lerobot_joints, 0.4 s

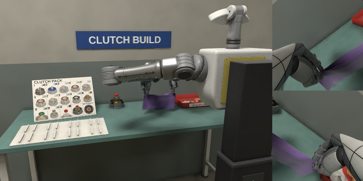R joints 70 24 -75 113 35 -98 98, 588 73 153, 1 0 -100, 100 0 1, 0, tips 18 45 133, 26 61 135, 6 61 135, -11 46 60. L joints 46 72 -58 131 38 -73 75, 587 277 154, 1 0 -100, -100 0 -1, 1, tips 17 -42 133, 25 -59 135, 7 -58 135, -11 -46 60. Torso joints 809. Base. Camera -845 704 564, 94 -23 -25, -24 -97 0
{"right_j1.pos": 70.5, "right_j2.pos": 23.9, "right_j3.pos": -75.3, "right_j4.pos": 113.0, "right_j5.pos": 35.4, "right_j6.pos": -97.5, "right_j7.pos": 97.7, "right_grip.pos": 0, "right_thumb_x.pos": 17.8, "right_thumb_y.pos": 45.1, "right_thumb_z.pos": 132.7, "right_index_x.pos": 25.7, "right_index_y.pos": 60.5, "right_index_z.pos": 135.0, "right_middle_x.pos": 6.1, "right_middle_y.pos": 61.4, "right_middle_z.pos": 134.8, "right_ring_x.pos": -10.7, "right_ring_y.pos": 46.2, "right_ring_z.pos": 60.5, "left_j1.pos": 45.6, "left_j2.pos": 71.8, "left_j3.pos": -58.0, "left_j4.pos": 131.3, "left_j5.pos": 37.9, "left_j6.pos": -72.6, "left_j7.pos": 75.0, "left_grip.pos": 1, "left_thumb_x.pos": 17.2, "left_thumb_y.pos": -41.8, "left_thumb_z.pos": 132.7, "left_index_x.pos": 25.2, "left_index_y.pos": -59.1, "left_index_z.pos": 134.5, "left_middle_x.pos": 7.0, "left_middle_y.pos": -58.4, "left_middle_z.pos": 134.5, "left_ring_x.pos": -10.8, "left_ring_y.pos": -46.3, "left_ring_z.pos": 60.5, "t1.pos": 808.8, "forward.pos": 0.0, "left.pos": 0.0, "turn_left.pos": 0.0}

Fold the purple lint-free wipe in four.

{"right_j1.pos": 70.4, "right_j2.pos": 23.9, "right_j3.pos": -75.3, "right_j4.pos": 113.3, "right_j5.pos": 35.5, "right_j6.pos": -97.9, "right_j7.pos": 97.8, "right_grip.pos": 0, "right_thumb_x.pos": 17.8, "right_thumb_y.pos": 51.3, "right_thumb_z.pos": 130.8, "right_index_x.pos": 25.0, "right_index_y.pos": 56.3, "right_index_z.pos": 133.8, "right_middle_x.pos": 6.0, "right_middle_y.pos": 57.9, "right_middle_z.pos": 133.3, "right_ring_x.pos": -10.7, "right_ring_y.pos": 45.9, "right_ring_z.pos": 60.5, "left_j1.pos": 45.5, "left_j2.pos": 71.9, "left_j3.pos": -58.0, "left_j4.pos": 131.7, "left_j5.pos": 38.0, "left_j6.pos": -72.7, "left_j7.pos": 75.1, "left_grip.pos": 0, "left_thumb_x.pos": 17.3, "left_thumb_y.pos": -48.1, "left_thumb_z.pos": 130.6, "left_index_x.pos": 25.0, "left_index_y.pos": -56.7, "left_index_z.pos": 133.4, "left_middle_x.pos": 6.7, "left_middle_y.pos": -55.2, "left_middle_z.pos": 133.1, "left_ring_x.pos": -10.8, "left_ring_y.pos": -46.3, "left_ring_z.pos": 60.4, "t1.pos": 808.8, "forward.pos": 0.0, "left.pos": 0.0, "turn_left.pos": 0.0}
